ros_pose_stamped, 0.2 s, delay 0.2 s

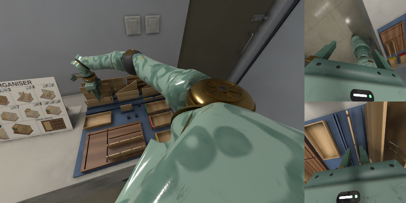R 634 -328 105, 1 0 -100, 71 -71 1, 24. L 402 219 361, 0 0 -100, 0 -100 0, 110. Base. Head -62 46. Camera 109 -71 543, 33 -61 -72, -88 -48 0
right_pose: {position: {x: 0.6341, y: -0.3280, z: 0.1053}, orientation: {x: 0.924, y: 0.382, z: 0.004, w: 0.002}}
right_gripper: {position: 0.0243}
left_pose: {position: {x: 0.4023, y: 0.2187, z: 0.3610}, orientation: {x: -1.000, y: 0.000, z: 0.001, w: 0.000}}
left_gripper: {position: 0.1100}
base: {forward: 0.0000, left: 0.0000, turn_left: 0.000}
head: {pan: -1.075, tilt: 0.800}

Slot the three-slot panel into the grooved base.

right_pose: {position: {x: 0.6359, y: -0.3295, z: 0.0855}, orientation: {x: 0.926, y: 0.378, z: 0.004, w: 0.002}}
left_pose: {position: {x: 0.4023, y: 0.2188, z: 0.3609}, orientation: {x: -1.000, y: 0.000, z: 0.001, w: 0.000}}
base: {forward: 0.0001, left: 0.0000, turn_left: 0.000}
